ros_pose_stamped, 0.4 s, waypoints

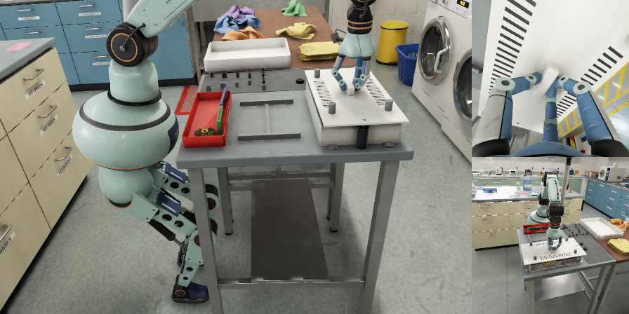R 583 -131 89, -1 0 -100, 100 -5 -1, 9, tips 0 -23 146, 6 5 145, -5 5 146. Base. Camera 276 -1119 513, -3 84 -54, 100 -1 -7
pose: {position: {x: 0.5829, y: -0.1306, z: 0.0886}, orientation: {x: -0.725, y: -0.689, z: 0.006, w: 0.003}}
gripper: {position: 0.0089}
thumb: {thumb_x: 0.0000, thumb_y: -0.0235, thumb_z: 0.1460}
index: {index_x: 0.0058, index_y: 0.0045, index_z: 0.1449}
middle: {middle_x: -0.0045, middle_y: 0.0045, middle_z: 0.1456}
base: {forward: 0.0000, left: 0.0000, turn_left: 0.000}

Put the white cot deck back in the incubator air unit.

pose: {position: {x: 0.5830, y: -0.1298, z: 0.0769}, orientation: {x: -0.725, y: -0.689, z: 0.006, w: 0.003}}
gripper: {position: 0.0139}
thumb: {thumb_x: 0.0000, thumb_y: 0.0000, thumb_z: 0.1343}
index: {index_x: -0.0186, index_y: -0.0105, index_z: 0.1242}
middle: {middle_x: 0.0204, middle_y: -0.0116, middle_z: 0.1236}
base: {forward: -0.0002, left: 0.0001, turn_left: 0.000}
